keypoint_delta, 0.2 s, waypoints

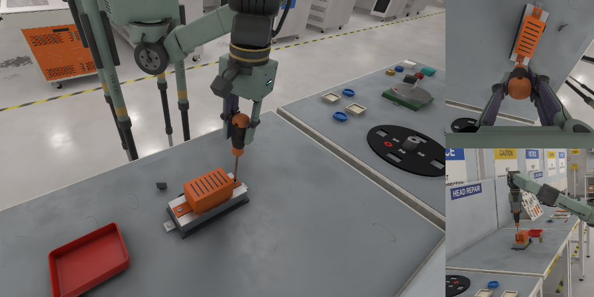R 47 288 371, 0 100 0, -80 0 60, 31. Base. Camera 499, 3 67 74, 100 -4 0

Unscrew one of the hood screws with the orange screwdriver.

R503502500480500527521500471 B500500500
